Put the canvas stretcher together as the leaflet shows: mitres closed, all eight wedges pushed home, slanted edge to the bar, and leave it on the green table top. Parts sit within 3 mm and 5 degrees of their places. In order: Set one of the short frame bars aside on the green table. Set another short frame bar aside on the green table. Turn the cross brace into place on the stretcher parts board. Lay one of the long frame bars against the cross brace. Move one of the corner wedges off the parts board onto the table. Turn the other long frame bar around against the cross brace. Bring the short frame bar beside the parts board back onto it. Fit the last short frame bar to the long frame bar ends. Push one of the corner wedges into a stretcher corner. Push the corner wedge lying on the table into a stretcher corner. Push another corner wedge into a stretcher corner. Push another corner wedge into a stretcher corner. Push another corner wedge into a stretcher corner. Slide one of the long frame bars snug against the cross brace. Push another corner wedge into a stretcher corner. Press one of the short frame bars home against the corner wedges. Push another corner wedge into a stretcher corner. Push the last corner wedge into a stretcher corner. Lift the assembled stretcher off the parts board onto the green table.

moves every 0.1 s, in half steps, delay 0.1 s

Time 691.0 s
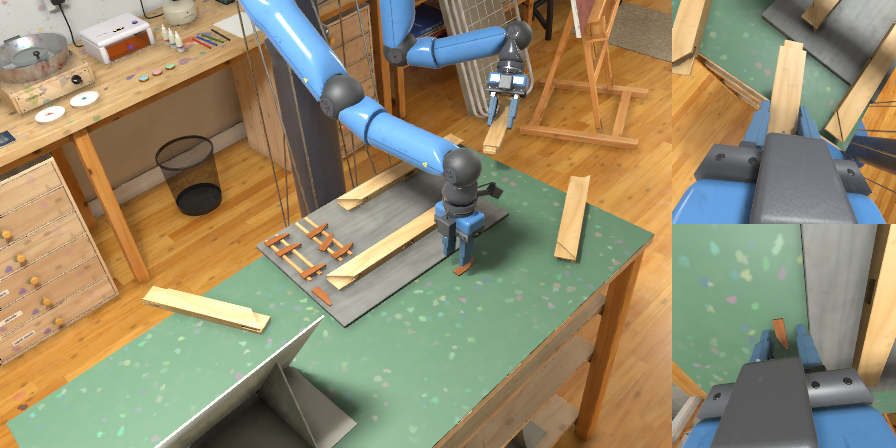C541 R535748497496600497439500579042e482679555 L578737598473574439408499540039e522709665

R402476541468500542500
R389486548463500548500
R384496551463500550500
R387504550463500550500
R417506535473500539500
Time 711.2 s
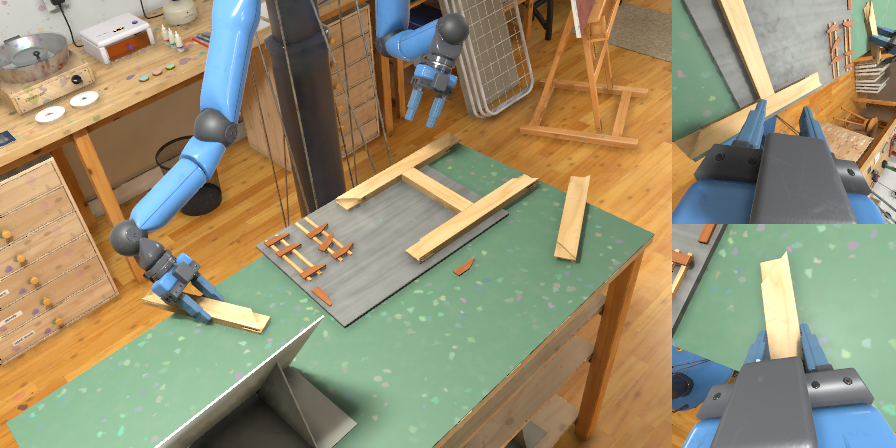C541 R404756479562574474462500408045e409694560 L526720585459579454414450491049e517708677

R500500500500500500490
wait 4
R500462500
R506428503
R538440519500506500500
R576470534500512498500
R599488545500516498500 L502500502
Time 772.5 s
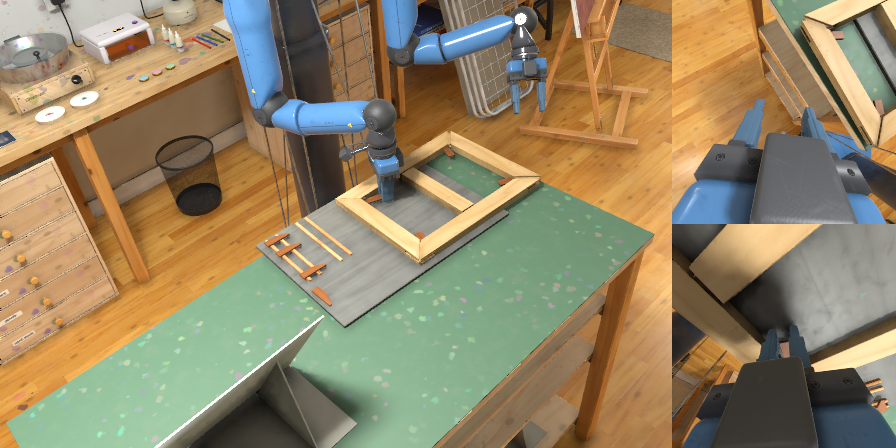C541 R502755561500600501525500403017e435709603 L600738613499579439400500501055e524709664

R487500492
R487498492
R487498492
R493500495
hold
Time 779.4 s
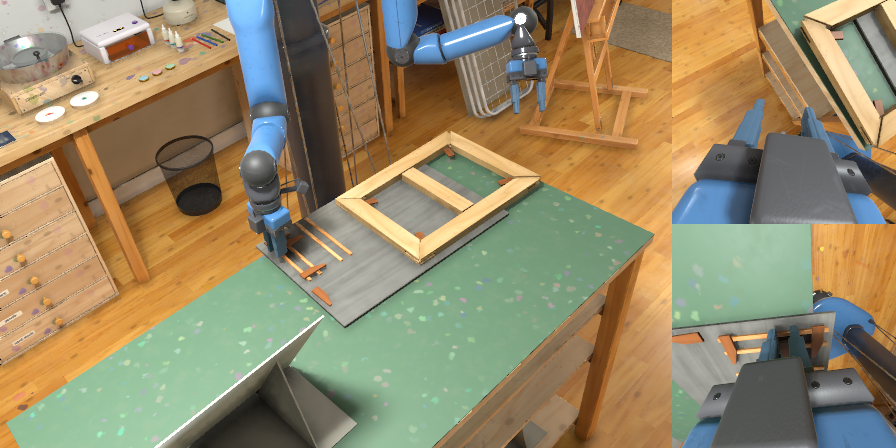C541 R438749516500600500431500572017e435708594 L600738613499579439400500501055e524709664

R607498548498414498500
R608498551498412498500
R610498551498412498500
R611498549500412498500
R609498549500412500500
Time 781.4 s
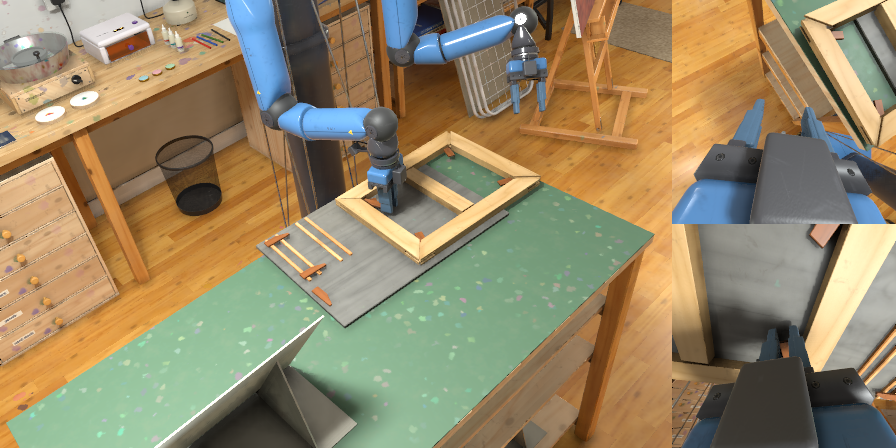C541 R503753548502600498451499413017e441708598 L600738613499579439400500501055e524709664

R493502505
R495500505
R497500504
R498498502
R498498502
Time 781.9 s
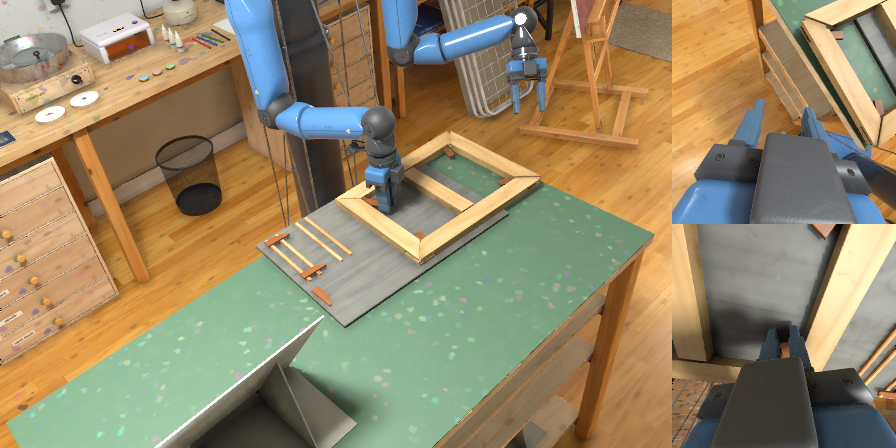C541 R502753549502600497451498413017e439709600 L600738613499579439400500501055e524709664

R497498504
R497498504
hold
R496502501504500503500
R496504503505500505500
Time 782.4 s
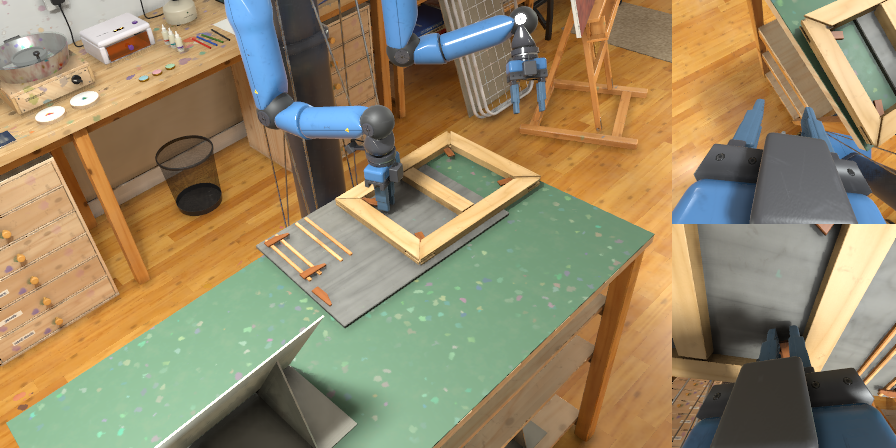C541 R501753550502600497451499413017e438709600 L600738613499579439400500501055e524709664

hold
hold
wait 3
R493500505502502500509
R489500509
R489500511
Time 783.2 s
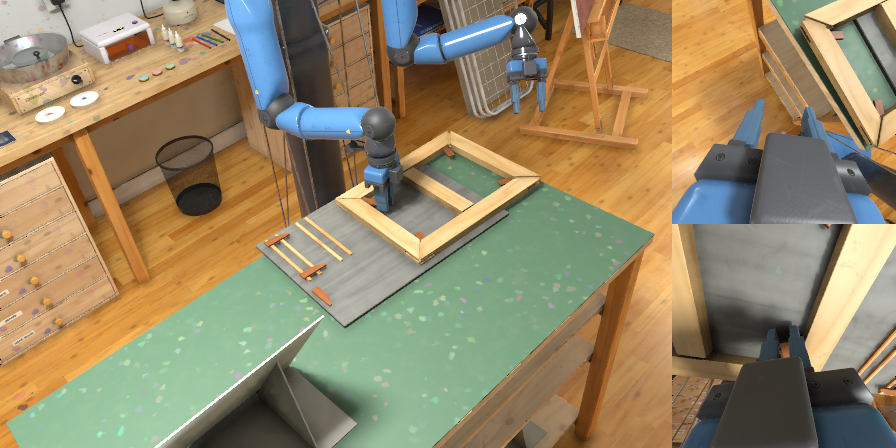C541 R500754550500600500450500413017e439709600 L600738613499579439400500501055e524709664

R488500513
R488500513
R489500511
R493500507
hold
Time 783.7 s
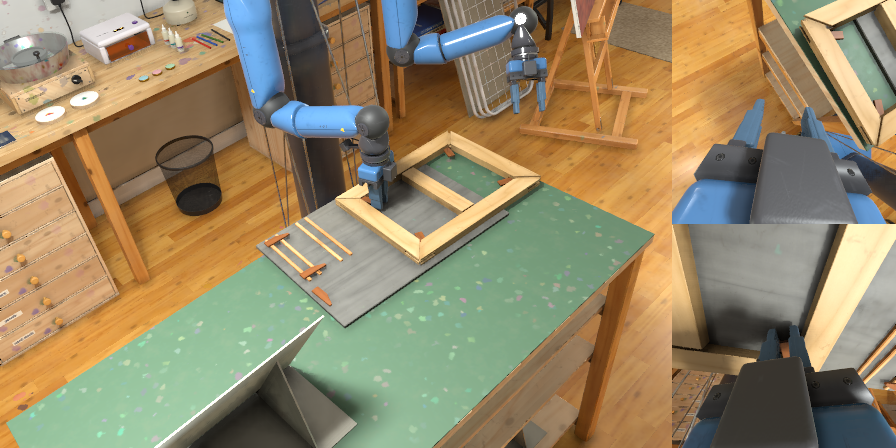C541 R497754554500600500450500413018e435709602 L600738613499579439400500501055e524709664

hold
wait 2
R498500502
R496500503500502500500
hold
hold
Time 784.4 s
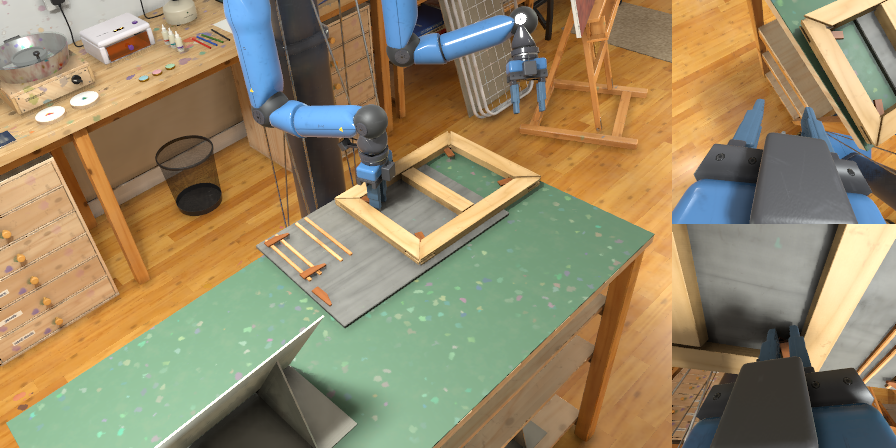C541 R496754554500600500450500414018e435709603 L600738613499579439400500501055e524709664

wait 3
R500498502500500500510
R500498502500500500503
R500500500
hold
R500500500500500500497
hold
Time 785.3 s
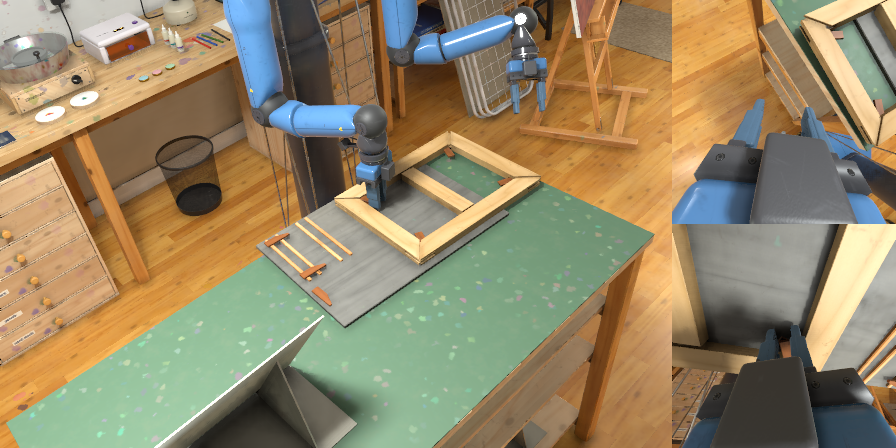C541 R496754554500600500449500414021e435709603 L600738613499579439400500501055e524709664

hold
hold
R500500500500500500497
hold
hold
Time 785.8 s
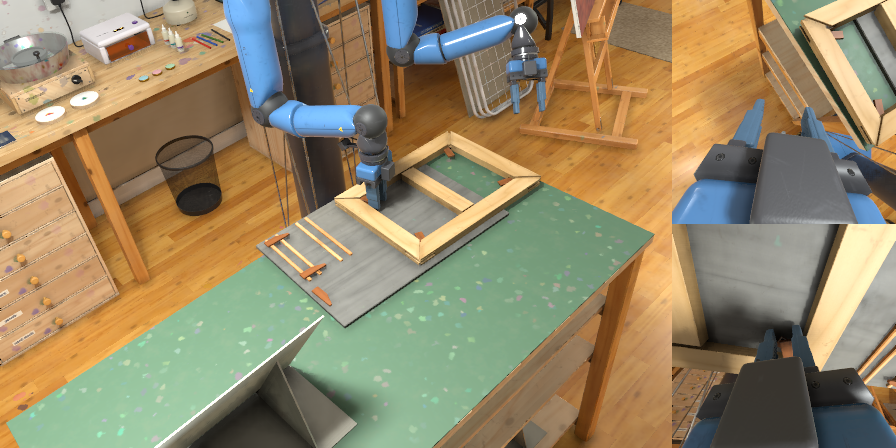C541 R496754554500600500449500414024e435709603 L600738613499579439400500501055e524709664

R502494498
R507486495
R506468497
R502456500
R500468500
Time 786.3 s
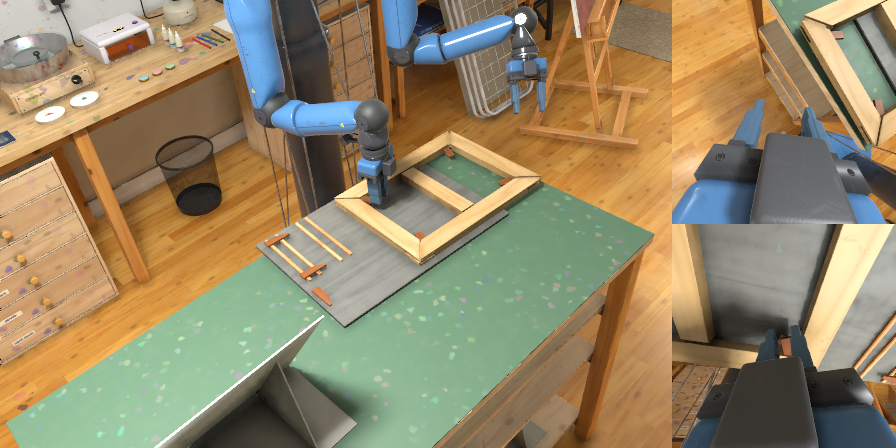C541 R497749554500600500449500414021e436709602 L600738613499579439400500501055e524709664

hold
hold
hold
R541500479498506498540
R584502461496514497540
R597502456494516497540
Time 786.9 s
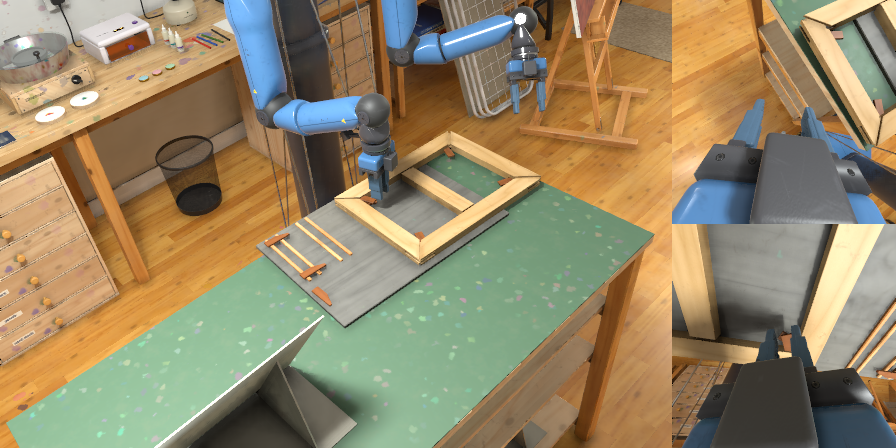C541 R501746552501600500448500415021e440709599 L600738613499579439400500501055e524709664

R597500456495516495540
R597500456495516495540
R595500456495518495534
R593498456495516493500
R595498456497516494500
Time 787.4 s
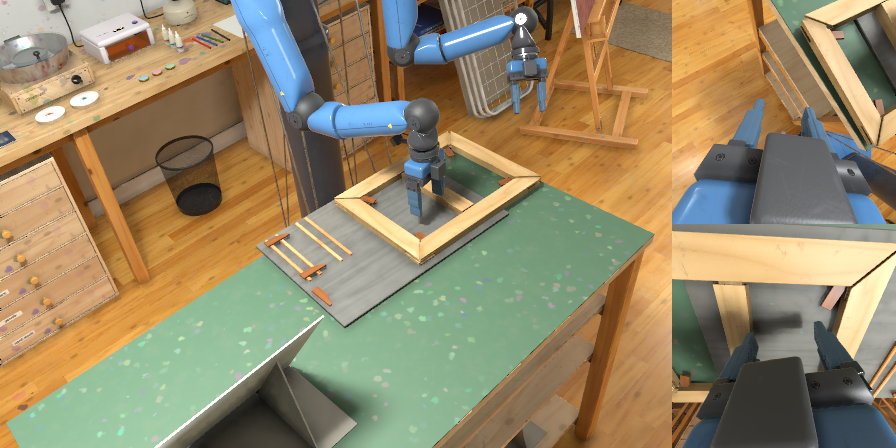C541 R528747540503600495435498424089e460703586 L600738613499579439400500501055e524709664

R595500456497516494500
R595500456495516493500
R595500456495516493500
R588500459495516493500
R554498475
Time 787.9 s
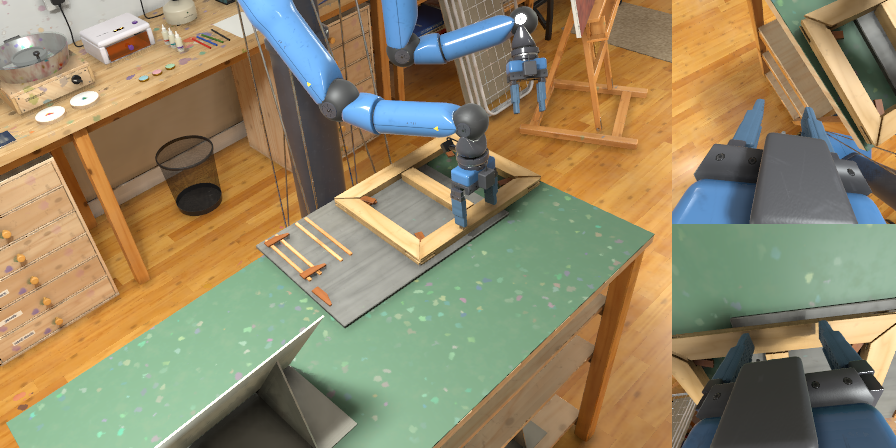C541 R554747527507599491424499436094e482690574 L600738613499579439400500501055e524709664

hold
hold
R498500500
hold
hold
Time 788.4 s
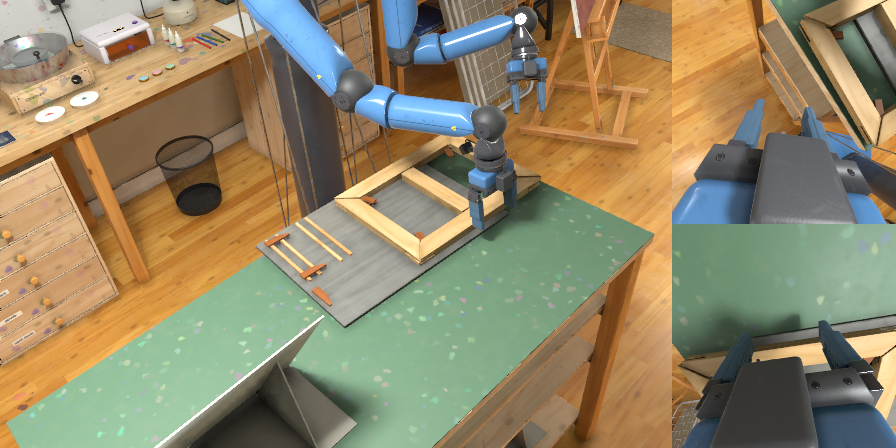C541 R561747524508599489421500439094e488685571 L600738613499579439400500501055e524709664

hold
R497522504
R493542509
R488540513
R490526515
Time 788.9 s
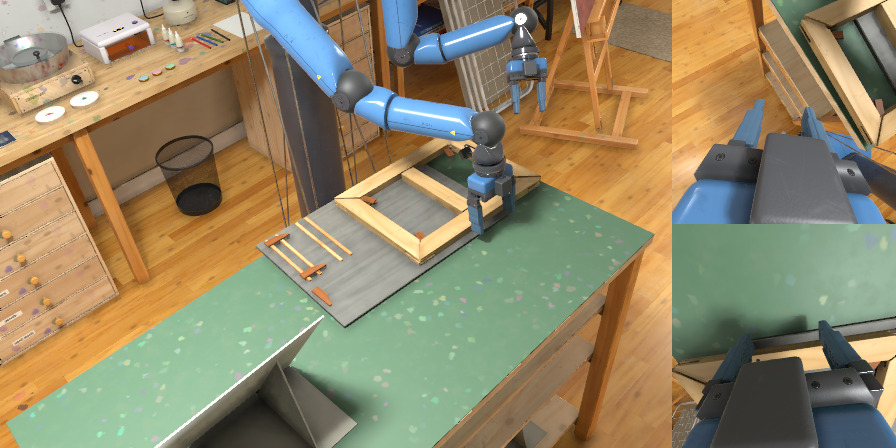C541 R560752525508599489421500439094e487686572 L600738613499579439400500501055e524709664

R490512515
R490502513
R488500515
R490500513
R493500507
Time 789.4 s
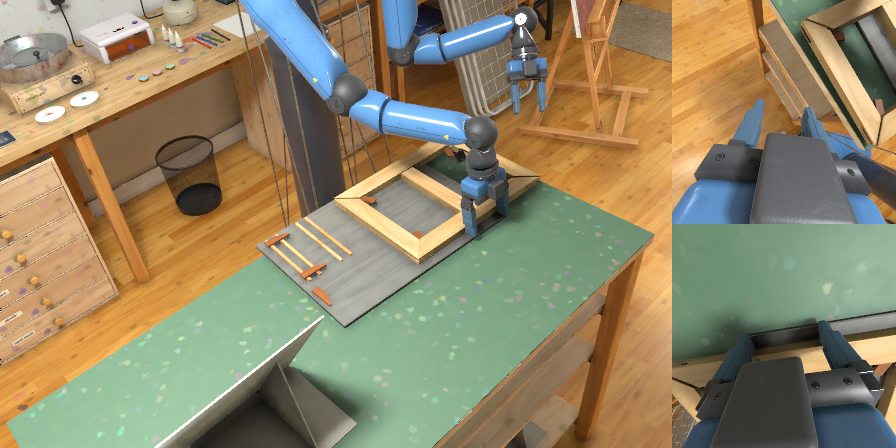C541 R558755528509599489421500439094e484689575 L600738613499579439400500501055e524709664

hold
hold
R503474496502500500460
R502450486502506500460
R471452474504534497460
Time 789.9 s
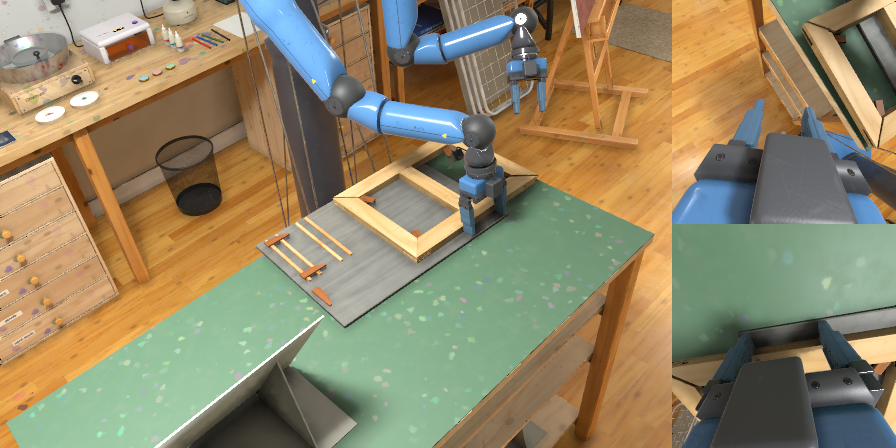C541 R557753529508599489421500439094e483690575 L600738613499579439400500501055e524709664

R430472468507564495460
R404488463509582495460
R396496462511590495463
R394500462511592495500
R394502462509592495500
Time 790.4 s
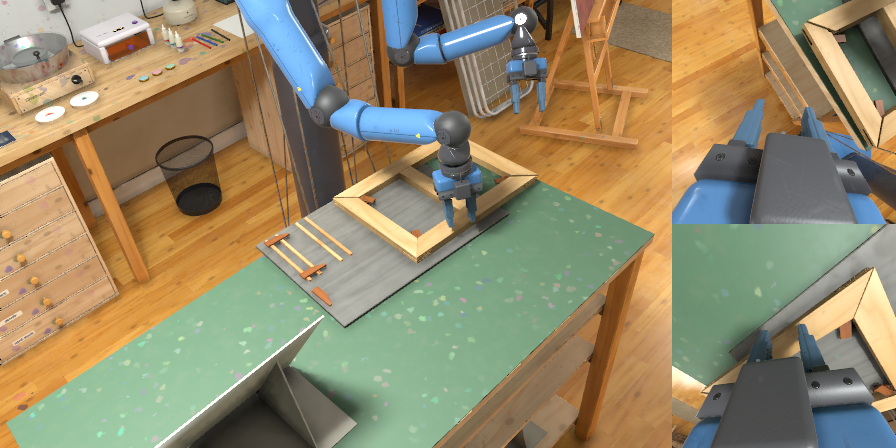C541 R539746520507599491400506494032e472696574 L600738613499579439400500501055e524709664

R396502462508590497500
R396500462508592497500
R398500462506592497500
R396500462506592499500
R396500462508590499500
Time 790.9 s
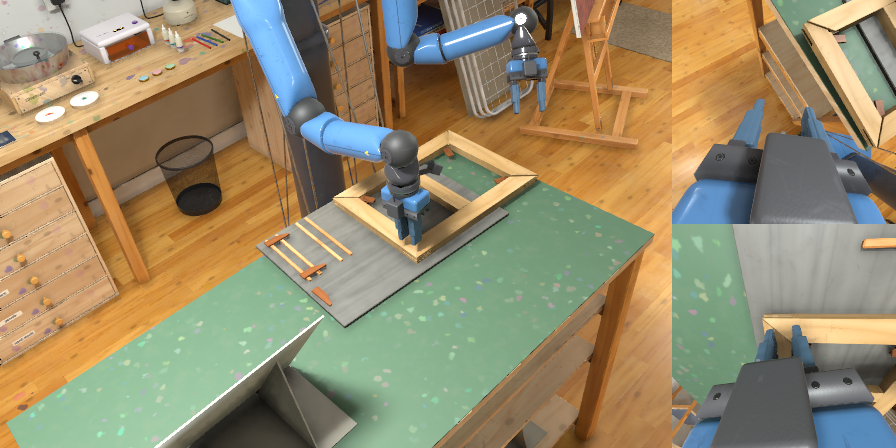C541 R510746510505600494434508574024e457701575 L600738613499579439400500501055e524709664

R398500462506590499500
R396500462506592501500
R396500462506592503500
R396500460504592503500
R396502462504590503500
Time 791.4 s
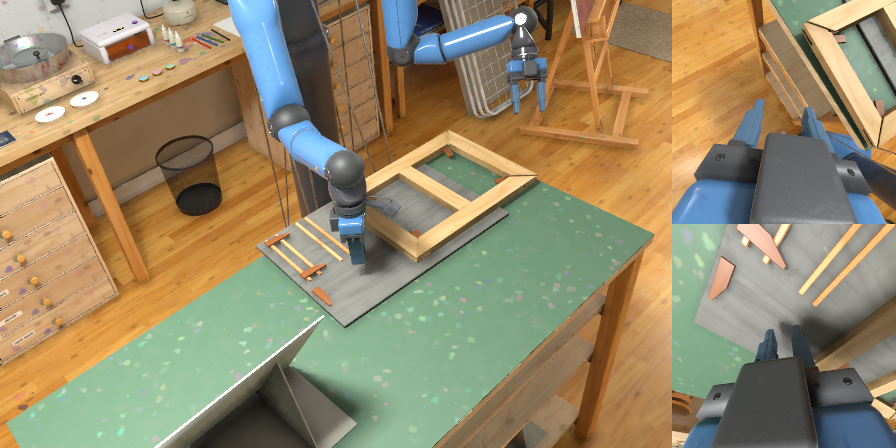C541 R480746499502600498516502599024e448702572 L600738613499579439400500501055e524709664

R402514465504586503500
R413524468502576502500
R450518481502546502500
R485504494
hold
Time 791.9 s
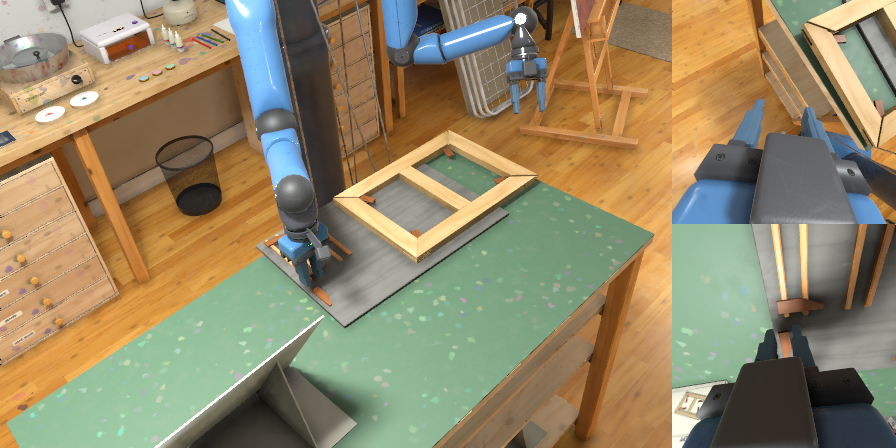C541 R457750490500600501577499564024e442701568 L600738613499579439400500501055e524709664

hold
R502500500
R500500500498500500500
R500500500
hold
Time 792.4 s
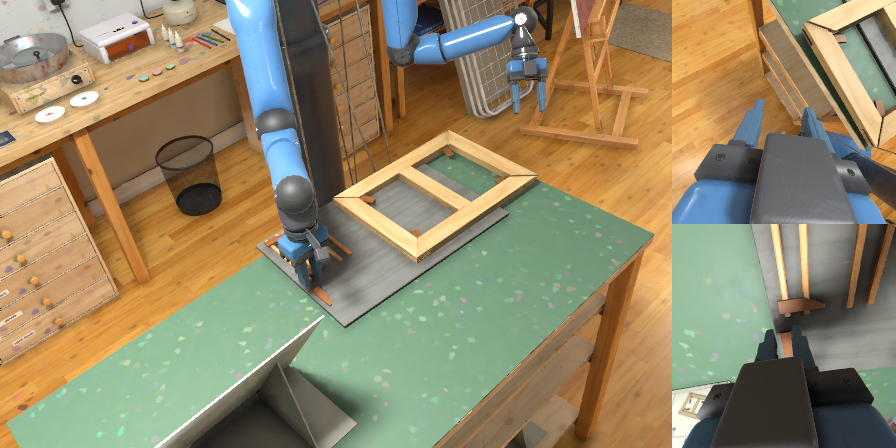C541 R457750490500600500577500563024e442702568 L600738613499579439400500501055e524709664

R502502500
R502510500
R500520500
R500522500
R500518500
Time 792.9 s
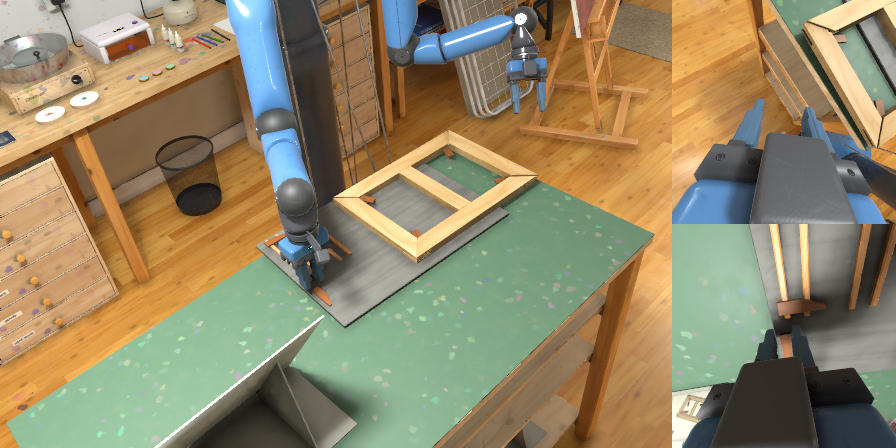C541 R457752490500600500577500563024e442702568 L600738613499579439400500501055e524709664

R500516500
R500514500
R500508500
hold
hold
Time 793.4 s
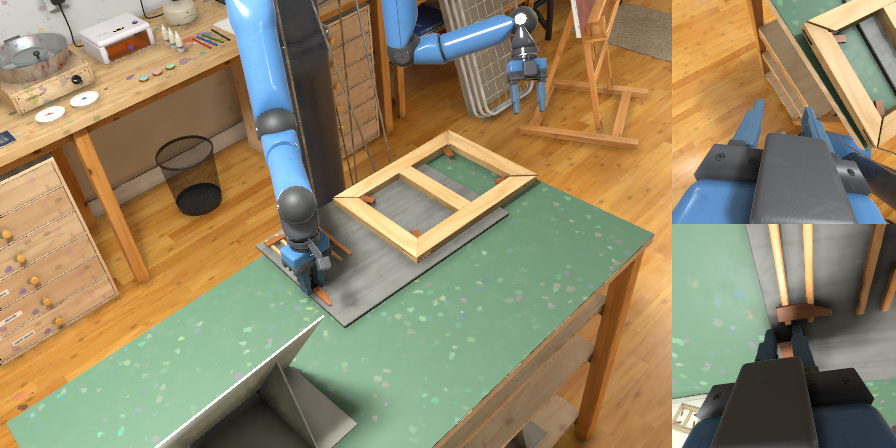C541 R457756490500600500577500563024e442702569 L600738613499579439400500501055e524709664

R500500500500500500497
hold
R500500500500500500496
hold
R500500500500500500497
hold
R500500500500500500497
